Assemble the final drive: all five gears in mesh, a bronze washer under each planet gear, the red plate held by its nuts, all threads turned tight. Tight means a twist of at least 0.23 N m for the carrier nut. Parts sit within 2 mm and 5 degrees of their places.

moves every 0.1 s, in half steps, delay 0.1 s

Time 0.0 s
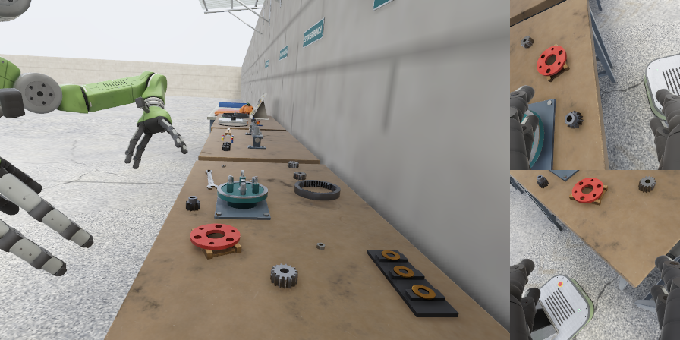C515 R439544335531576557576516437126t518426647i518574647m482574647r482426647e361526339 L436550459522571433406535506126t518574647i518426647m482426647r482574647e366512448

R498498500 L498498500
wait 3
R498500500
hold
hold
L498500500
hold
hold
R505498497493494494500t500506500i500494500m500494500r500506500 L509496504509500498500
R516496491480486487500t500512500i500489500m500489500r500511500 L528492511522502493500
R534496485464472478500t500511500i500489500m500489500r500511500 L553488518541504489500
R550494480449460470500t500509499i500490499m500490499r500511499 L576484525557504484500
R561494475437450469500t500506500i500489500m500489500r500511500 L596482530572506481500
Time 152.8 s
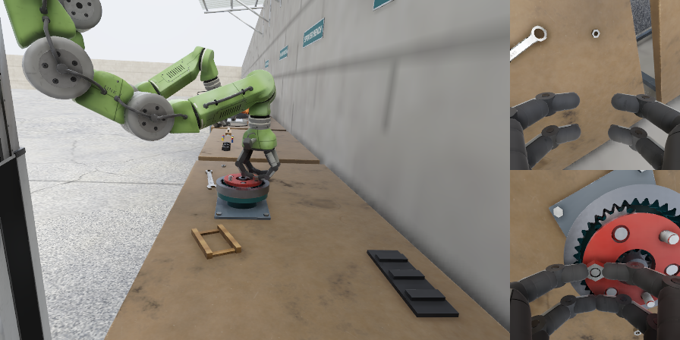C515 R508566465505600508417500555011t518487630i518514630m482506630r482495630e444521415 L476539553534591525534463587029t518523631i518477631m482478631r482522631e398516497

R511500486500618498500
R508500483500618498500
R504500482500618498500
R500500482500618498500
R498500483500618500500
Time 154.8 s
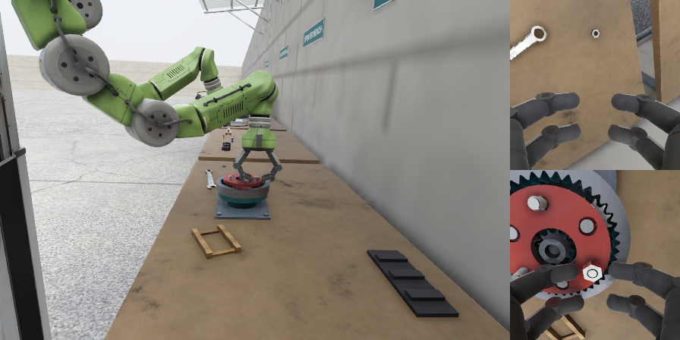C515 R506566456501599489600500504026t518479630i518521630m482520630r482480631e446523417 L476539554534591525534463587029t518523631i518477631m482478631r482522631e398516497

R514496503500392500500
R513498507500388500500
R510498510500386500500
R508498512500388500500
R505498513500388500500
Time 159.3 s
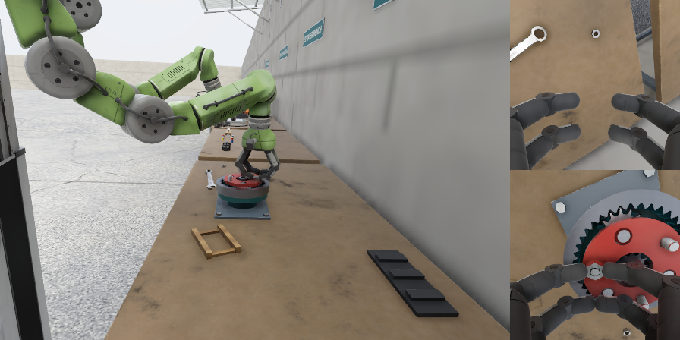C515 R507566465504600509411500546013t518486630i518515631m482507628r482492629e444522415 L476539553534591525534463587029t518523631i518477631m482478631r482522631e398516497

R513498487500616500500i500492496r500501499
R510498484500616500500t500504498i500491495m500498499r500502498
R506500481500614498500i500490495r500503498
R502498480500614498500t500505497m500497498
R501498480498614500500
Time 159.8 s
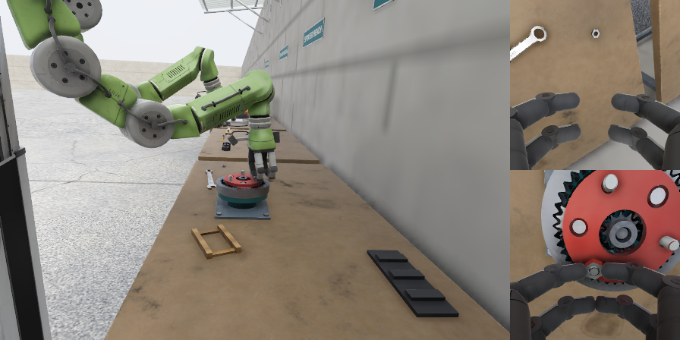C515 R510566461511599501496500600012t518485630i518514630m482507628r482493628e444524416 L476539554534591525534463587029t518523631i518477631m482478631r482522631e398516497

R496500481500616500500t500506497m500497499r500503499
R492498482500616500500
R487498485500614500500
R487498487500616500500t500505498i500493496m500498499r500502499
R484498490500616500500t500502499i500497498m500499499r500501499
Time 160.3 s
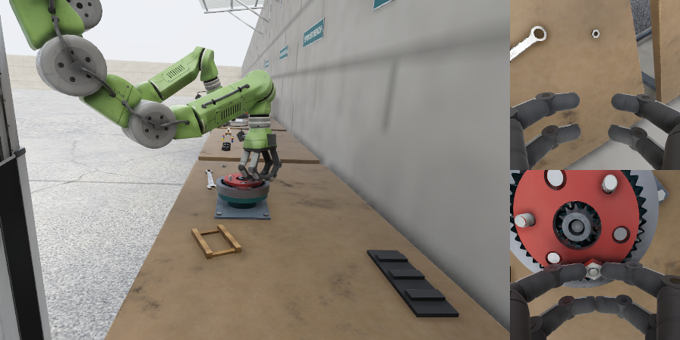C515 R508566457506599491584500554012t518485631i518513630m482506628r482494628e445524417 L476539554534591525534463587029t518523631i518477631m482478631r482522631e398516497

R483500494500610500500t500500499i500501500m500501500r500499500
R488498497500574500500t500499500i500501500
Rt500498500i500502500m500502500r500498500
Rt500498500i500502500m500503500r500497500
R498500498500500500500t500495499i500505499m500507500r500493500
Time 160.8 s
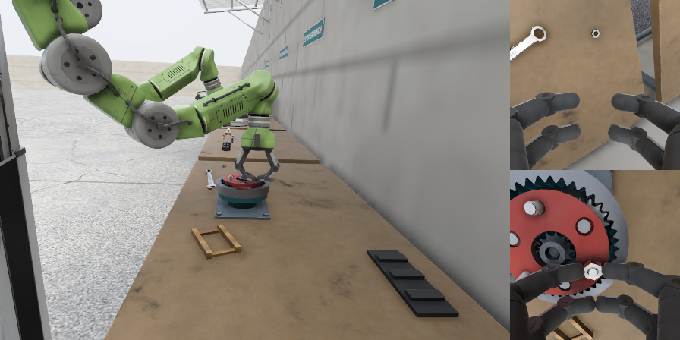C515 R505566456500599490600500492017t518482631i518515631m482508628r482492628e446524417 L476539553534591525534463587029t518523631i518477631m482478631r482522631e398516497

Rt500494500i500505500m500510502r500490502
Rt500497500m500509502r500491502
R498498498t500501500m500507502r500494502
Rr500496501
R502498498500480500500m500502501
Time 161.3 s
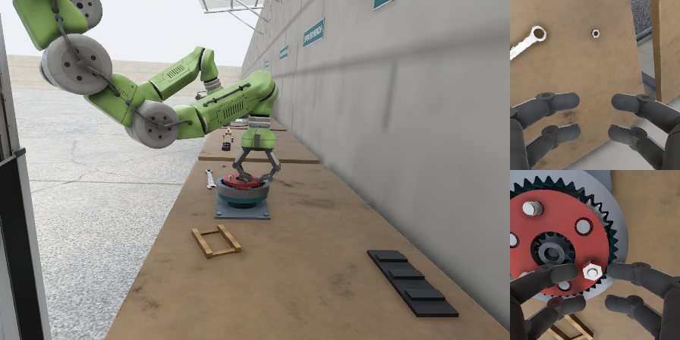C515 R505566456500599489600500492025t518478631i518520631m482519630r482481630e446524417 L476539554534591525534463587029t518523631i518477631m482478631r482522631e398516497

R508496500500436500500
R512496501500400500500
R514496503500388500500
R513498507500386500500
R510498509500386500500
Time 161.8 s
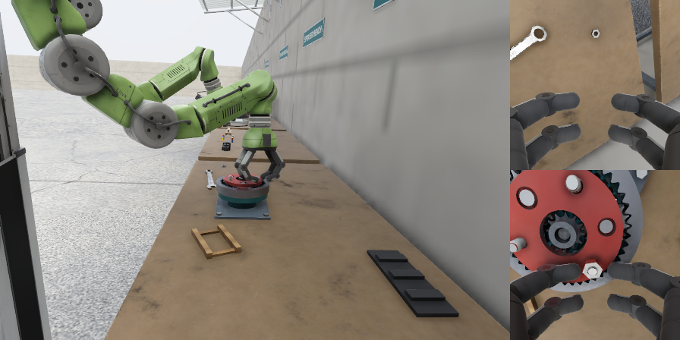C515 R509566458507599492574500567025t518479630i518520631m482520630r482480630e445524417 L476539553534591525534463587029t518523631i518477631m482478631r482522631e398516497

R508500512500388500500
R505498513500388500500
R501498515500388500500
R497498514500388500500
R495498513500386500500
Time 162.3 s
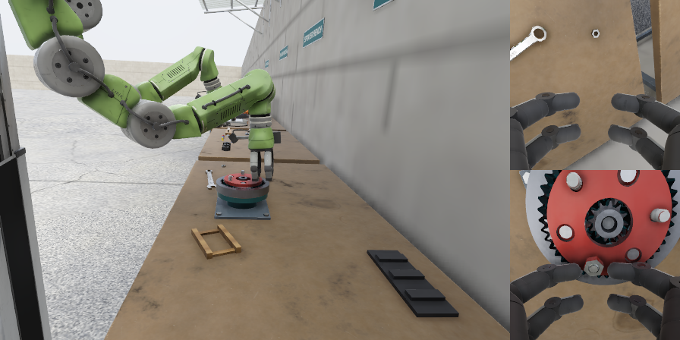C515 R510566462510599502480500598025t518479630i518520631m482520630r482480630e444523416 L476539554534591525534463587029t518523631i518477631m482478631r482522631e398516497

R491498512500386500500
R487498511500388500500
R486500509500388500500
R485500505500386500500
R483498502500386500500
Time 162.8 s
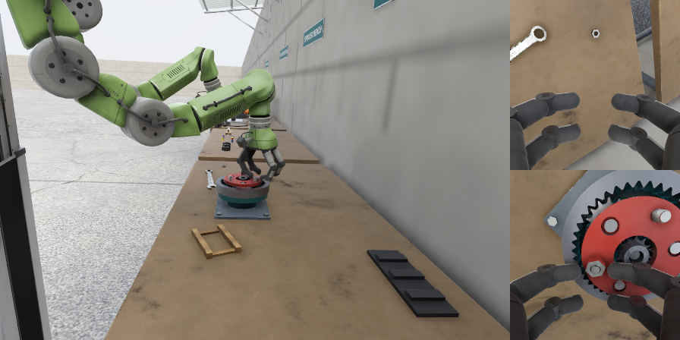C515 R507566465505600509409500542025t518479630i518520631m482520630r482480630e444522415 L476539553534591525534463587029t518523631i518477631m482478631r482522631e398516497

R482498500500388500500
R480498496500388500500
R481500492500386502500
R484498490500386502500
R487498487500386500500
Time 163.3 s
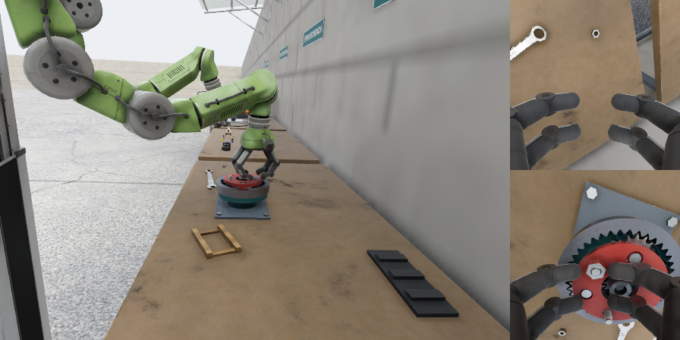C515 R503566465494600508417499443025t518479630i518520631m482520630r482480630e445517415 L476539553534591525534463587029t518523631i518477631m482478631r482522631e398516497

R489498485502386500500
R492498482500386500500
R496498481500388500500
R498500481500386500500t500506500i500495500m500495500r500505500
R502502482500386500500
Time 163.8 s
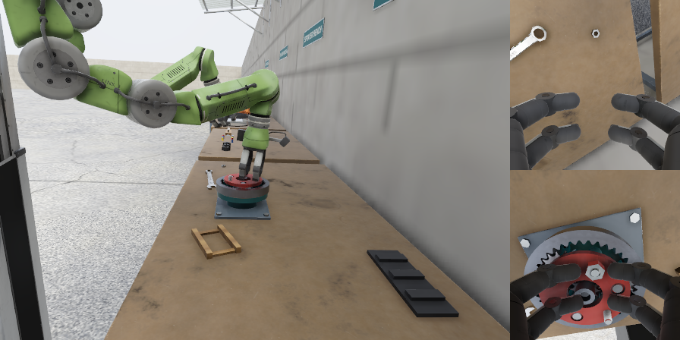C515 R501566460490599498517500401023t518481630i518519631m482519631r482480630e445511416 L476539553534591525534463587029t518523631i518477631m482478631r482522631e398516497

R502500484500408500500i500495500m500495500r500505500
R502498490500450500500t500498500i500495500m500495500r500505500
Rt500498500i500499500m500499500r500501500
R498500498t500502498i500496497m500496498r500504498
Rt500506497i500491495m500493496r500507496
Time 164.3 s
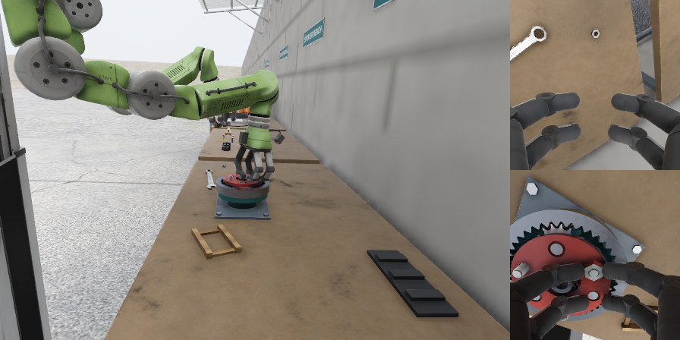C515 R501566458492599494556500417015t518483630i518514630m482514630r482486630e445509416 L476539553534591525534463587029t518523631i518477631m482478631r482522631e398516497

Rt500508496i500489493m500490494r500510494
R498498500500506500500t500506497
R497498505500542500500t500508496i500487494m500493497r500507497
R493498511500584500500t500508497r500505499
R495498515500608500500
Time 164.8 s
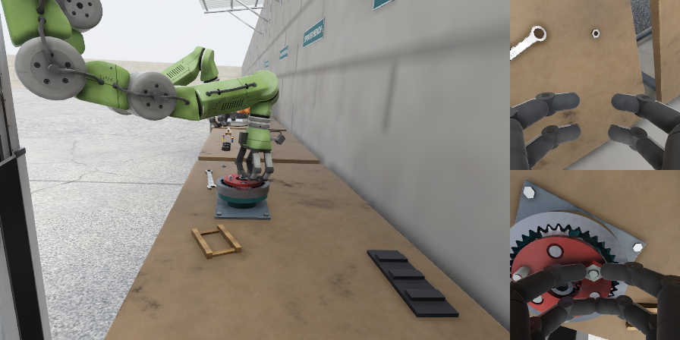C515 R501566459490599495538499408012t518485629i518513630m482506626r482493626e445510416 L476539553534591525534463587029t518523631i518477631m482478631r482522631e398516497

R498498516500614498500
R503500515500614498500
R505500515500614500500t500506497i500488494m500496498r500504498
R509500514502614500500i500489495m500497499r500502499
R511500513502614498500t500505497i500490495m500498499
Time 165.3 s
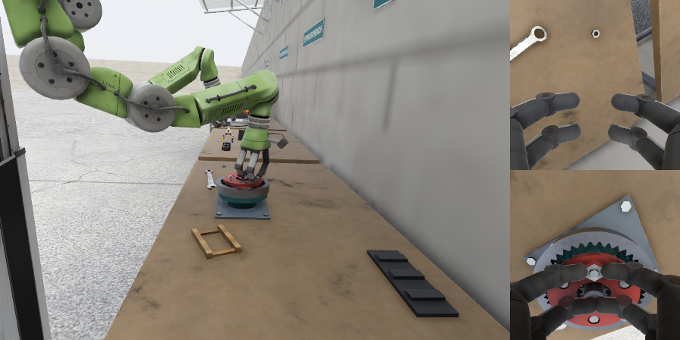C515 R501566463492599505440499420012t518486630i518514631m482506627r482494627e445517415 L476539553534591525534463587029t518523631i518477631m482478631r482522631e398516497

R514500509500614498500t500504498r500501499
R517500506500614500500i500491496m500499500r500501500
R518498502500614500500
R518498500500614500500r500501500
R517500496500612498500t500503498
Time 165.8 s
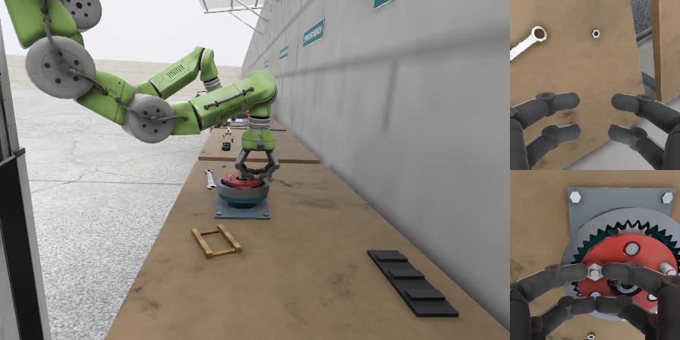C515 R505566465501600510401500512012t518486630i518514631m482507628r482493628e444522415 L476539553534591525534463587029t518523631i518477631m482478631r482522631e398516497

R516498491500614498500
R515498489500614498500t500503499
R513500487500614500500m500499499
R510500484500612500500
R506498481500614500500t500504498
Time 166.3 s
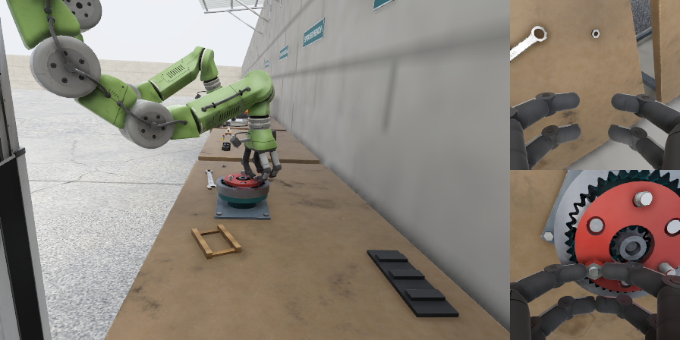C515 R509566463509599504460500591012t518485630i518514631m482507628r482493628e444524415 L476539553534591525534463587029t518523631i518477631m482478631r482522631e398516497

R502500480498614498500
R498500481498614498500
R494500480500614500500
R492500482500614500500t500505497i500491495
R489500485500614500500m500498499
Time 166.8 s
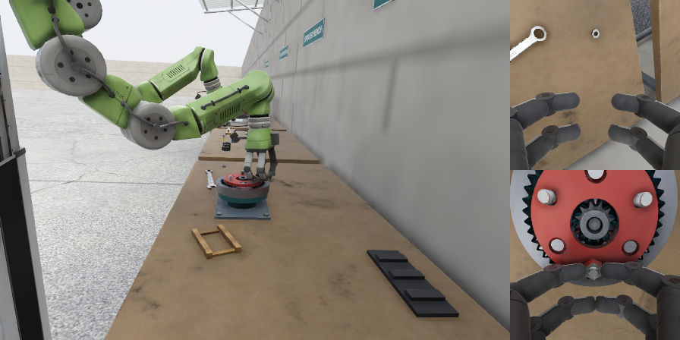C515 R509566458508599494558500581012t518485631i518513631m482507628r482493628e445524417 L476539554534591525534463587029t518523631i518477631m482478631r482522631e398516497

R487500487500614500500t500504498i500493496m500499499
R484498490500614500500t500502500i500497499m500499500r500501500
R483498494500610500500t500500501i500501500m500501500r500499500
R488500497500574500500t500499500i500502500
Rt500498499i500502500m500502500r500498500
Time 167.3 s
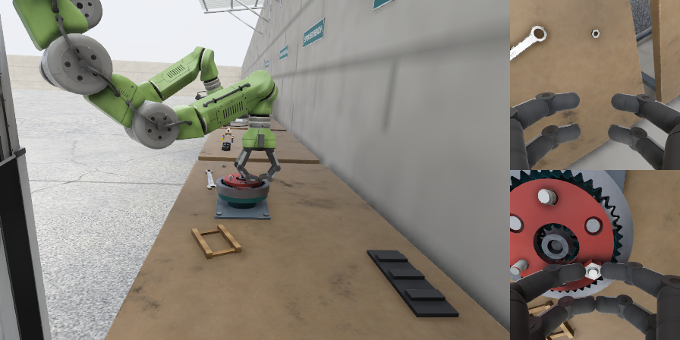C515 R505566456499599490600500494014t518484631i518514631m482507628r482492628e446524418 L476539554534591525534463587029t518523631i518477631m482478631r482522631e398516497

R498498498500504500500t500498499i500503500m500503500r500497500
R498498498t500496499i500505500m500507500r500493500
Rt500495500i500505500m500510502r500490502
Rt500497500m500509502r500491502
Rt500501500m500506502r500494502
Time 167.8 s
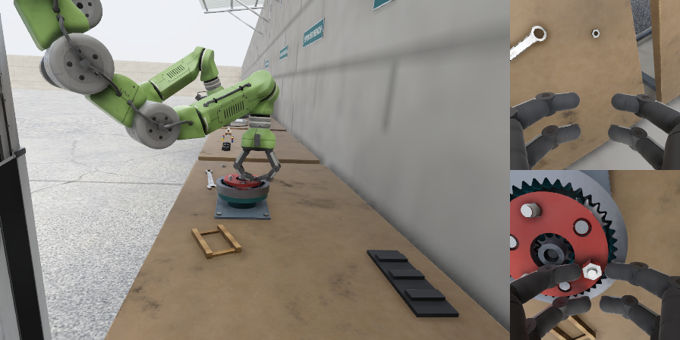C515 R505566456499599490599500489025t518478630i518519631m482515629r482484629e446524418 L476539554534591525534463587029t518523631i518477631m482478631r482522631e398516497

R498498498500496500500t500502500m500504501
R505498497500460500500m500502501r500498501
R511496498500414500500
R514496503500386500500
R515496507500378500500
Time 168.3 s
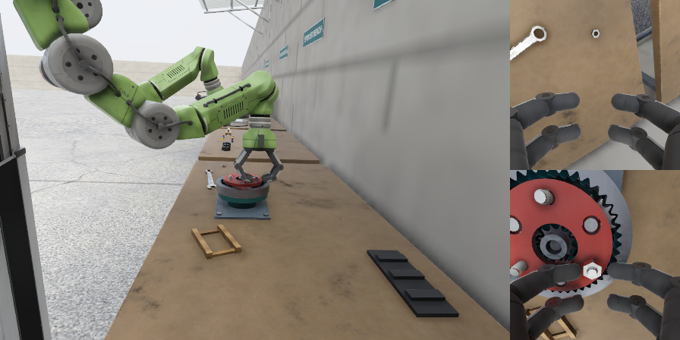C515 R507566456503599490595500530025t518480630i518520631m482520630r482480631e446524417 L476539554534591525534463587029t518523631i518477631m482478631r482522631e398516497

R512498509500378500500
R509498512500378500500
R507498514500378500500
R503500515500378500500
R498498516502378500500
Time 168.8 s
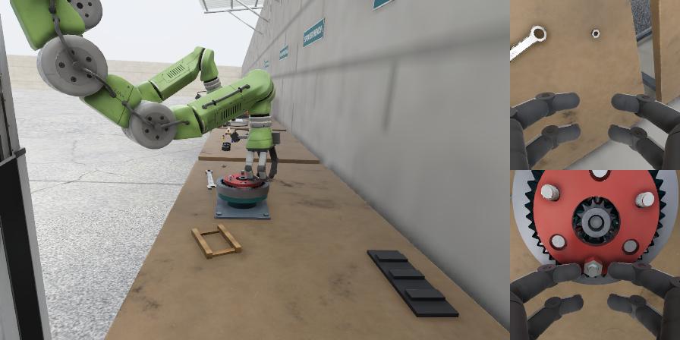C515 R510566460510599498515501599025t518480630i518520631m482520631r482480631e444524416 L476539554534591525534463587029t518523631i518477631m482478631r482522631e398516497

R493498515502378500500
R491498512500378500500
R487498511500380500500
R484500509500378500500
R482500506500378500500
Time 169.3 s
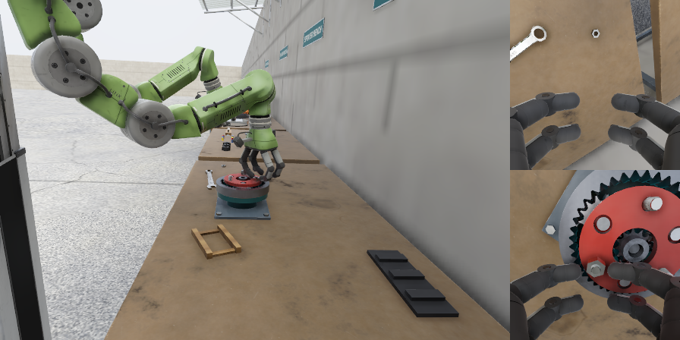C515 R507566465505600509412500548025t518480630i518520631m482520631r482480631e444523415 L476539553534591525534463587029t518523631i518477631m482478631r482522631e398516497

R481498502500378500500
R480498498500378500500
R481498494500378500500
R482498490500378500500
R485498486500378500500
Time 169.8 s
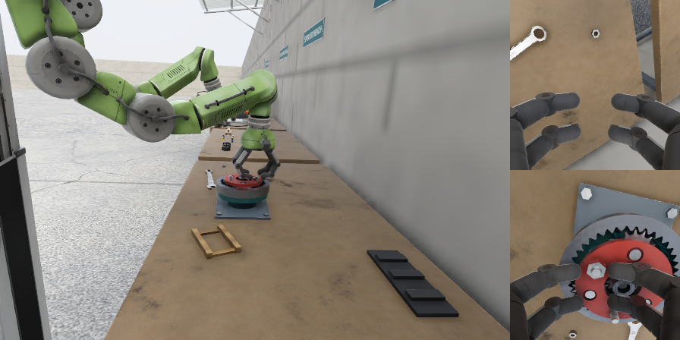C515 R503566465495600509412500452025t518480630i518520631m482520631r482480631e445519415 L476539553534591525534463587029t518523631i518477631m482478631r482522631e398516497

R487498485500378502500
R492500482500376500500
R494502480500376500500t500502500i500498500m500498500r500502500
R498500481500378500500t500505500i500495500m500495500r500505500
R500498482500382500500t500505500
